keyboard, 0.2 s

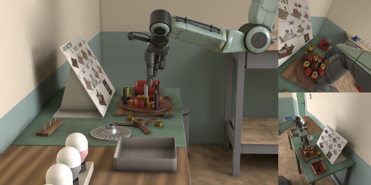R 42 372 1700, -8 99 8, 8 -7 99, 115, tips 19 -13 148, 30 125 149, 8 124 150, -14 48 80. Base. Camera 511, 0 25 97, 100 1 0

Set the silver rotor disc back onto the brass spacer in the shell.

> x7 thumb 0 5 1 index 0 -8 1 middle 0 -11 0
